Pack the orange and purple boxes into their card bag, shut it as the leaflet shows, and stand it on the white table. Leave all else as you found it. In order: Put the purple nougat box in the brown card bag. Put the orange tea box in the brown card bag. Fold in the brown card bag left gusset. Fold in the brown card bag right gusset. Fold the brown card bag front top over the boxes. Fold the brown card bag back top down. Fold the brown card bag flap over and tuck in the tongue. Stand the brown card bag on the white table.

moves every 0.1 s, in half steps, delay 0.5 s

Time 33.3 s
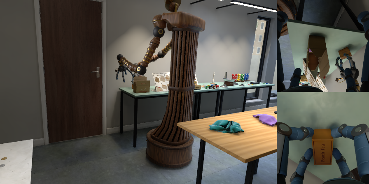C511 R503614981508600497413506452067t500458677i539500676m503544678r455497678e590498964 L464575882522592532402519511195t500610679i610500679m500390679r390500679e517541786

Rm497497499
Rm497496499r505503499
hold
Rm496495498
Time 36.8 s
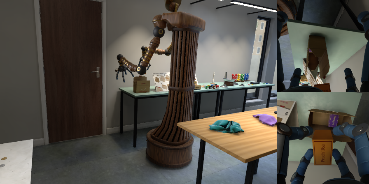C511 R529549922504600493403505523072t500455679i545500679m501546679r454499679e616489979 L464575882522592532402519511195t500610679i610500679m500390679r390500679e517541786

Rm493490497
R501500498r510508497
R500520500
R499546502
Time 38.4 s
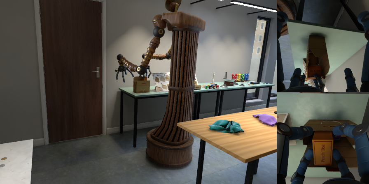C511 R531578916504600492405507530071t500455679i545500679m500546679r454500679e619502972 L464575882522592532402519511195t500610679i610500679m500390679r390500679e517541786

R503564499e499520484
R503564499m491488496r511509496
R500550500
R501532498
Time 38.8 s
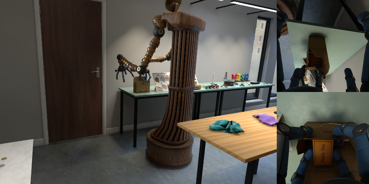C511 R531592916504600492405507530072t500455679i545500679m501546679r455500679e620507968 L464575882522592532402519511195t500610679i610500679m500390679r390500679e516541786

R503522497
R503522499t500498500i501500500m491489496r510509496
R503514497t500496500i503500500m491492497r507509497
R505504494t500499500i501500500m491490497r509509497
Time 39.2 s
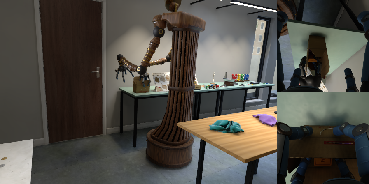C511 R531607916504600492405507530072t500455679i545500679m500546679r455500679e620511965 L464575882522592532402519511195t500610679i610500679m500390679r390500679e516541786

R504500491t500495500i506500500m491497497r503509497
R505498489t500499500i502500500m492494497r507508497
R506498487t500494500i507500500m493500498r501508497
R505498489t500499500i501500500m495497498r505507497
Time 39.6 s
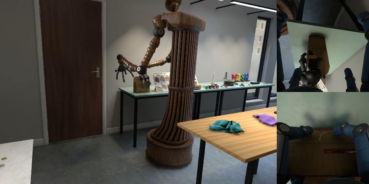C511 R532612915504600492405506530072t500454679i546500679m500546679r454500679e620514962 L464575882522592532402519511195t500610679i610500679m500390679r390500679e516541786

R502498492t500494500i506500500m496503499r499506498
Rt500491500i509500500m497507499r494504499
R499500497t500492500m498509499r493503499
Rm499509500r493502500
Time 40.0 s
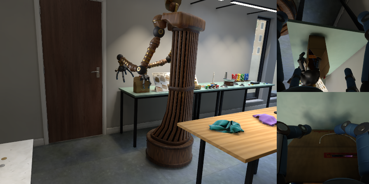C511 R532612914504600492405506531079t500450679i550500679m497548678r450502679e620514962 L464575882522592532402519511195t500610679i610500679m500390679r390500679e516541786

Rm500508501r495501500
Rm500508501r497495501
Rm501507502r499493502
Rm502507502
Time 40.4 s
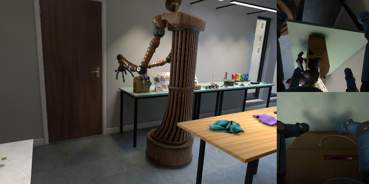C511 R532612912504600492405506530092t500442679i557500679m494554677r445506677e620515961 L464575882522592532402519511195t500610679i610500679m500390679r390500679e516541786

Rm503507502
Rm504506502
Rm504506502
Rm505505502
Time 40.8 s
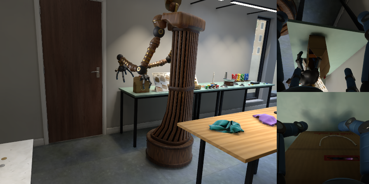C511 R532612912504600492405506530100t500440679i561500679m494559677r439504678e620515961 L464575882522592532402519511195t500610679i610500679m500390679r390500679e516541786

Rm506505501
Rm507504501
hold
hold
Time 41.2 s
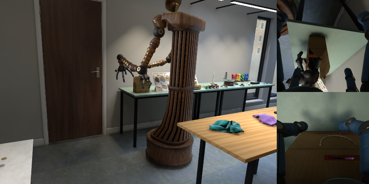C511 R532612912504600493405506531102t500439679i561500679m495561678r439500679e620515961 L464575882522592532402519511195t500610679i610500679m500390679r390500679e516541786

hold
R502460496504500502500t500502500i497500500m501497500r503500500 L498516519502504501500
R502418496507500503500t500504499i494500499m500495499r505500499e495472524 L493534543504510502500
R503400499511500505500t500508499i488500498m498488498r511500498e493464530 L491548562503516503500
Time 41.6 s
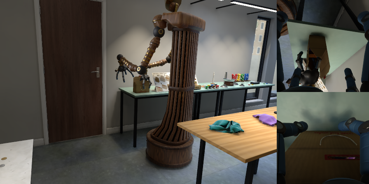C511 R532612913503600493405506531103t500439679i561500679m499562679r439500679e620515961 L464575882522592532402519511195t500610679i610500679m500390679r390500679e516541786

R506404501511500505500t500509498i487500497m499487497r513500497e492466527 L491554568505518504500
R520416509515498507500t500502500i499500500m499498500r501500500 L491552564505516504500
R540436518516496507500m500502501 L494544557505514504500
R561478530521496507500t500497501i506500502 L498544563506516505500
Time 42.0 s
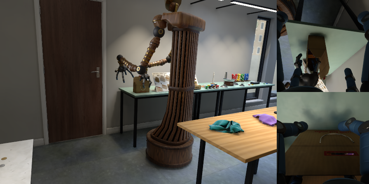C511 R532606912502600495405504531102t500440679i560500679m502562679r440500679e621514962 L463578885522592533403519514195t500610679i610500679m500390679r390500679e516541786

R567520535521496507500m500501501 L503548570506518505500
R545552523513496506500r499500501 L519536559505512504500
R509562504 L535518543
R480542486 L544506529
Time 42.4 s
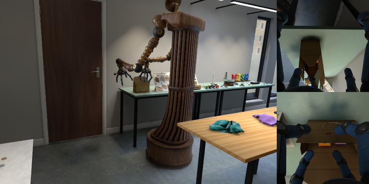C511 R535587914497600504405496530085t500447678i550500678m500552677r449500677e621507969 L461589899525592531405517526195t500610679i610500679m500390679r390500679e506536792

R461514475e453516483 L547502522
R457508474e448514483 L546506519
R460514477e455516479 L543516517
R467524481e463518479 L535526516
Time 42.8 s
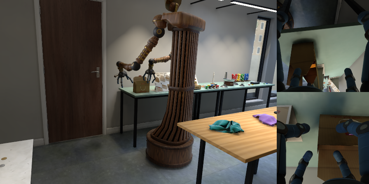C511 R545593920492598515404488526090t500445679i555500679m500555679r445500679e632504972 L463598912526591531408514537195t500610679i610500679m500390679r390500679e500532801

R475532487 L527532512
R488538492r502501499 L517536506
R497538497 L506538501m499499500
R506534501 L497534497
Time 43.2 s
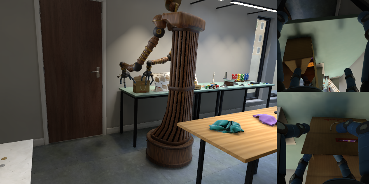C511 R537598916492598516404488527090t500445679i555500679m500555679r444500679e624508968 L473600917526591531408513536195t500610679i610500679m500391679r390500679e504534803

R512526503 L492526494
R508514502 L494512495
R503500499 L501500498
R495482496 L508480502m501502500
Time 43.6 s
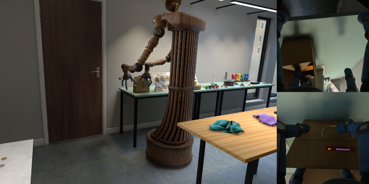C511 R532606914492598516404488527090t500445679i555500679m500555679r445500679e619512964 L477607920526591531408514537195t500610679i610500679m500390679r390500679e507535804

R492464494r500499500 L508462502
R501452498r499499501 L481444489
R510444502t500497500i503500500m500503500r496499501e501478518 L451438478498500499500
R503430497505502502500e490478517 L424452478495500498500
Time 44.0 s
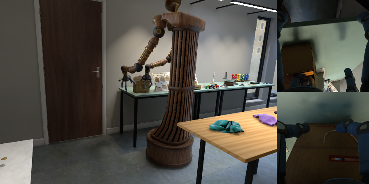C511 R534610914492598516404488526090t500445679i555500679m500555679r446501678e620514963 L476612919526591532408514536195t500610679i610500679m499389679r390500679e507535805

R490420489511504505500e475486506 L416476492492502494500m500499500
R486428478513504506500t500497500i504500500m500504500r496500500e466494498 L431496521490502493500
R491440472513504506500t500497500e464500492 L452508546487500494500
R497452463512504508500t500496500i504500500m500504500r497500500e463506485 L473516560487498494500
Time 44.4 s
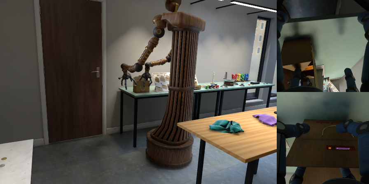C511 R533602914492598515404488526090t500445679i555500679m500555679r445500679e620512964 L474603918525591532408513536195t500610679i610500679m500391679r390500679e506535804

R505476445514502508500t500496500i504500500m500504500r496500500 L497514565487498494500
R513496429516500507500t500499500i501500500m500501500r499500500 L519516564488500497500
R516516422518500508500t500496500i505500500m500504500r495500500 L547518557490500498500
R514534425520500509500t500499500i501500500m500501500r499500500 L573516547492500498500
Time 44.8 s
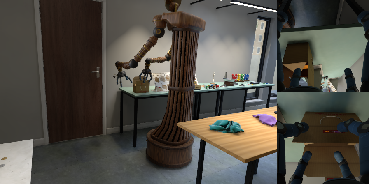C511 R531587911489597522406482528098t500441679i559500679m500558679r441500679e616509966 L458599919530592525409520536195t500610679i610500679m500390679r390500679e493525810

R508554449516500507500t500494500i506500500m500506500r494500500 L589518536494500499500
R499566482510500507500t500499500i501500500m500501500r499500500e487514476 L592522533496500498500
R497552503t500494500i506500500m500506500r494500500e496502494 L589536523496500498500
R500524504t500499500i501500500m500501500r499500500 L584552510
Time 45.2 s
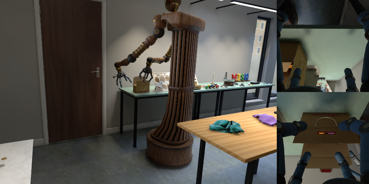C511 R532583900483593533407474527104t500438679i562500679m500562679r438500679e608512960 L458604933535592516410528533195t500610679i610500679m500390679r390500679e488510834

R503506499t500494500i506500500m500506500r494500500 L560544499
R504502495t500494500i506500500m500506500r494500500 L528518495
R502500495m500506500
hold
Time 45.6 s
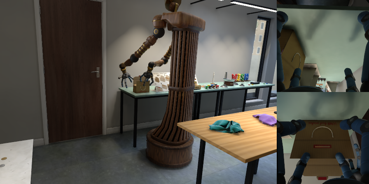C511 R533595892479588542409467524112t500434679i566500679m500565679r435500679e601519950 L477609942536592512411531532195t500610679i610500679m500390679r390500679e495510844

hold
hold
hold
hold
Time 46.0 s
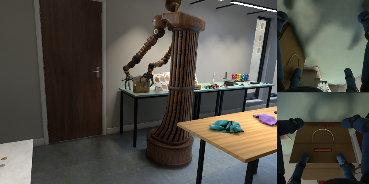C511 R533597892479588542409467524124t500428679i571500679m500571679r429500679e601519950 L487616943536593511410531532195t500610679i610500679m500390679r390500679e500514844

hold
hold
L502496496
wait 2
Rr499500500 L502498496
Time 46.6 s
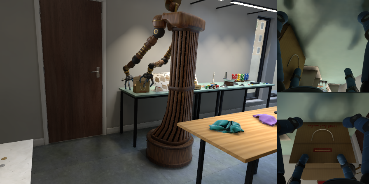C511 R533596892479588542409467524127t500426679i573500679m500573679r427500679e601519950 L487616942536593511410531532195t500610679i610500679m500390679r390500679e500514844

R497498507t500497500i503500500m500503500r497500500 L506500492
R493498516503500499500t500498500 L508500488
R488502527t500495500i505500500m500505500r495500500 L507500490
R484508535t500498500i503500500m500503500r497500500
R483516538t500497500i504500500m500504500r494500500
R482522534m500504500
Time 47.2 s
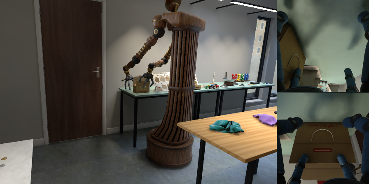C511 R533596892479588542409467524127t500426679i573500679m500573679r427500679e601519950 L487616942536592511411531532195t500610679i610500679m500390679r390500679e500515844

R487528529m500504500r494501499
R489534524r494501499 L502498496
R493536516m499503500r497501500e501498503
R496536509r501500500e498502499
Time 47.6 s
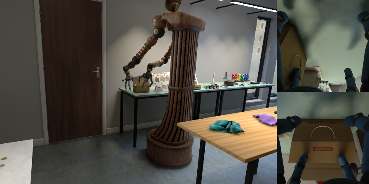C511 R530597897479588543409467523135t500422679i577500679m500576679r425500679e602517952 L488616941536593511410531532195t500610679i610500679m499390679r390500679e500516841

R498524504e499502497 Lm501499500
hold
Lm502499500
R502494496m500499500r502500500
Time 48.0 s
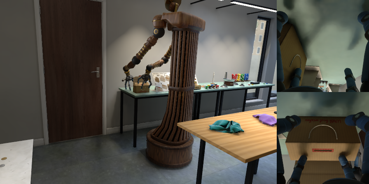C511 R527603904479588543409467523139t500421679i579500679m501579679r419500679e603517954 L488616941536592511410531532195t500610679i610500679m499391679r390500679e500516841

R502480495m501499500
R508466488m501498500 L501492498
R519462463r502499501 L498458504e485492495
R531472437 L496424509502500501500m501499499e474490484
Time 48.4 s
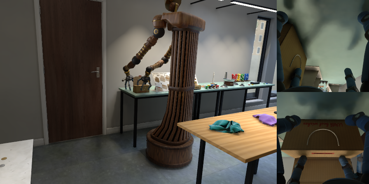C511 R526609906479588543409467523142t500421679i580500679m499582679r419500679e603517953 L488616941536592511410531532195t500610679i610500679m499390679r390500679e500516841

R534506430 L496412505505500502500m500500499
R529540441r499500500 L499424497506502501500m499500500
R516558470e497520472 L502456496
R503556499e499508488
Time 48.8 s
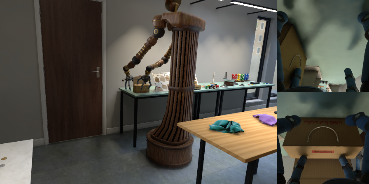C511 R527605905479588543409467523141t500421679i580500679m500581679r420500678e603516954 L488616941536592511410531532195t500610679i610500679m500390679r390500679e500516841

R498534510e501502498 L502500501500500500500
Re501500503
R501500498
hold
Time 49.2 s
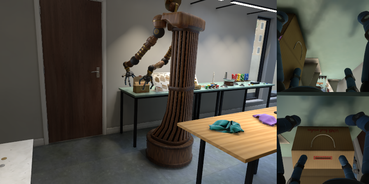C511 R533606892479588543409467523140t500421679i580500679m500580679r421499679e602522947 L487600942535593514410529533195t500610679i610500679m501390679r390500679e496517834

L502496495
R497498501498502499500 L504494491502500501500
R497498503 L509492484505502502500
L513496475
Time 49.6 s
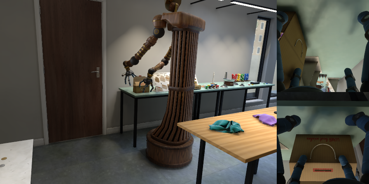C511 R533614892479588543409467523140t500421679i580500679m500580679r420500679e602523946 L487598943535593515410529533195t500610679i610500679m500390679r390500679e496517834

R500498500499500502500 L516500470502500501500
L517506468
L517512468
Rr500501500 L516514474m502499499
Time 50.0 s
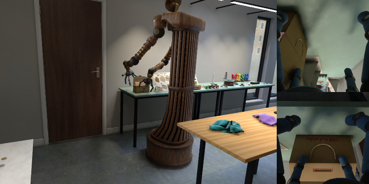C511 R533614892479588542409467524140t500421679i580500679m500580679r420500679e602523946 L487598942535593515410528533195t500610679i610500679m500390679r390500679e496518833

L511512481
R501500498 L507506490m503498499
L501500498
L494490513
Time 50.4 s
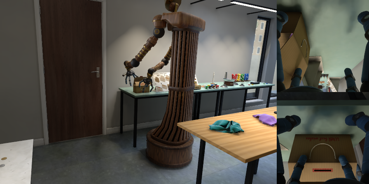C511 R532613893479588542409467525140t500421679i580500679m500580679r420499679e603523946 L490598936534593517410527534195t500610679i610500679m498391679r390500679e498524825

R503492499 L488478525
R506462492 L488466527
R509432489504500502500 L491456520501500503500
R501424512511500505500e484480515 L497448507504500506500m500499500
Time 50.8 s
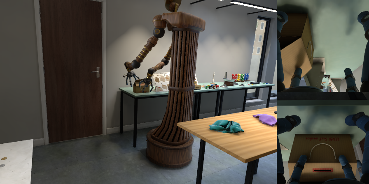C511 R532613893479588542409467525140t500421679i580500679m500580679r420499679e602523946 L492600932534593517410527534195t500610679i610500679m499392679r390500679e500527821

R488434541518500508500e478472523 L503444493504500511500m499500500
R481442557520500509500e481468527 L506446487504500511500
R477450560518500508500e486470526 L506448487505500509500
R477462555513500506500e492470527 L506448487505500509500
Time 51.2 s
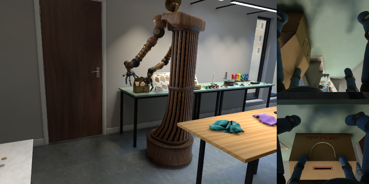C511 R533610892479589542409467525140t500421679i580500679m500580679r420500679e603523947 L490597937534593516410527534195t500610679i610500679m501390679r390500679e498523826

R481474546e499474526 L508452486504500511500
R489484528 L507470490
hold
R500498500
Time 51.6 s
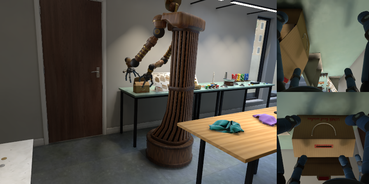C511 R531595899475582550411460521140t500421679i580500679m500580679r420500679e600517951 L489585937528594519408520534195t500610679i610500679m501390679r390500679e497524822

hold
hold
hold
hold
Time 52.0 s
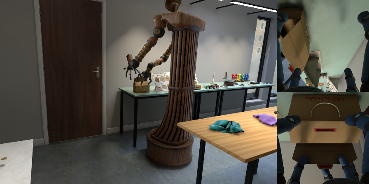C511 R526589909473579555412457518140t500421679i580500679m500580679r420500679e599512957 L490576935521595522407513534195t500610679i610500679m501390679r390500679e497526818

L502498501
hold
L501500498
hold
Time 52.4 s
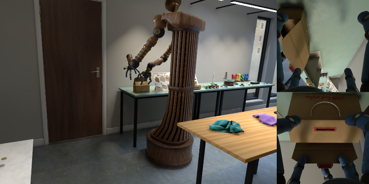C511 R526589910473579555412457518140t500421679i580500679m500580679r420500679e599512957 L490576935522595522407513535195t500610679i610500679m501390679r390500679e497525818

hold
R500498500500502500500 L506502492500502500500
R499496502500504500500 L511506485502502501500
L513502482505502502500
L512492479507502503500
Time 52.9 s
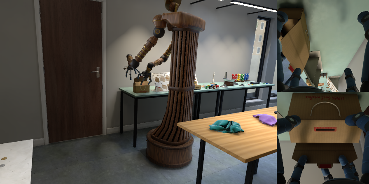C511 R526589910473579555412457518140t500421679i580500679m500580679r420500679e599512957 L490576935522595522407513535195t500610679i610500679m501390679r390500679e497525819

L512492479509500504500
L511494481510500507500
Rm498501500 L510498483512502508500m502496499
Rm497502500r498502500 L508502486512502508500m504495498
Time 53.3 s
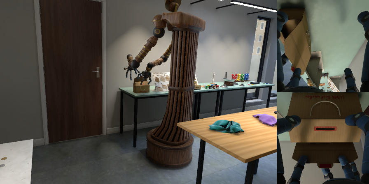C511 R526589910474579555412457520140t500421679i580500679m500580679r420500679e599512956 L491577933522595522407513536195t500610679i610500679m500390679r390500679e498526817

Rr497503499 L506506492512502508500m505493498
Rm496503500 L504508495512500508500m506494498
Rr497503499 L503506499510500507500
Rr497502500 L501504503507500508500m504500500
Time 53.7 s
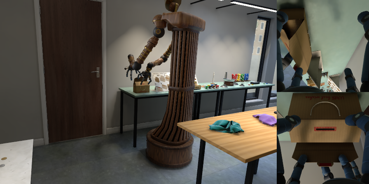C511 R526589909473579555412457520138t500421679i580500679m502578679r422498679e599513956 L493575930518594530407506536195t500610679i610500679m497395680r390500679e503531810

Rr500500501 L501500503506500507500
R502500496m501500500r501499501 L501500498505500504500m501502501
R508504486 L506508487500500500500m500503501
R513508475r501499500 L513516475495500498500m499504501
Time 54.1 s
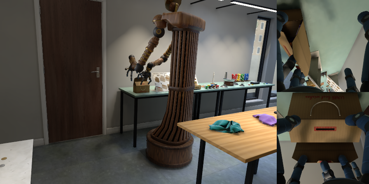C511 R526589910474579555412457520139t500421679i580500679m500579679r420500678e599513956 L494576929514591538407499536195t500610679i610500679m500387678r390500679e509536804

R512504475 L516506470489500495500m498503501
R509498480 L511488476486500492500
R505488489 L501470498483502490500m498500500
R502478496498500499500 L489462524481502489500
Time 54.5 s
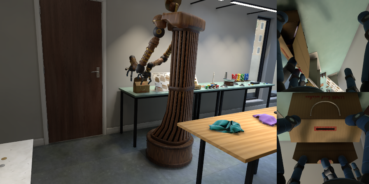C511 R526589910474579555412457520140t500421679i580500679m499580679r420501679e599513956 L494577929512591541407495536195t500610679i610500679m503387678r390500679e512538802

R496458500489500495500 L473480558482502485500
R491442500481500489500e511482525 L463508580486502483500
R490446508477500487500e514480528 L464530578490500482500
R491460511476500489500e519482526 L470544565491500485500
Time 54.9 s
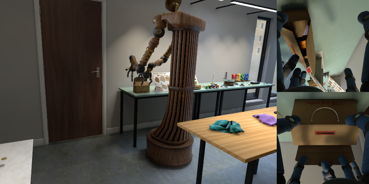C511 R528590905474579555412457520140t500421679i580500679m499580679r420500679e599515954 L496577923516593533407503536195t500610679i610500679m501390679r390500679e513538802

R488470517478500490500 L482562544492500488500
R486478526476500489500 L492584523494500493500
R484486535475502488500 L498604504493498497500
R484492535473502488500 L500610496492498498500
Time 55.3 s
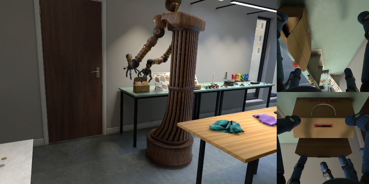C511 R527580905478585547410464524140t500421679i580500679m499580679r420500679e600513956 L490575936527594521409518537195t500610679i610500679m500390679r390500679e497525818

R487502525473500488500 L504610486494500499500
R492518512475500488500 L509604476
R498520504480500491500 L510576474
L506536483
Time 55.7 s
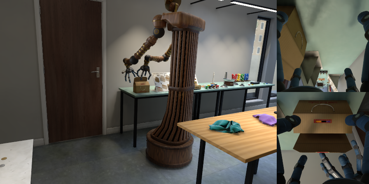C511 R524575909486594531407476529140t500421679i580500679m500580679r420500679e605510962 L487591945536592514411529535195t500610679i610500679m500390679r390500679e494516835

R502500496
hold
hold
hold
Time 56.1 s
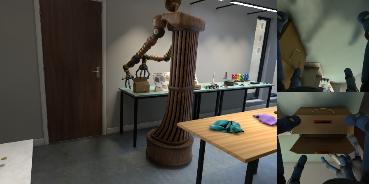C511 R522577914495599512406491533140t500421679i580500679m500580679r420500679e611509964 L488614942538592510412532534195t500610679i610500679m500390679r390500679e499514843

hold
R501500498 L502498496
R501500498
hold
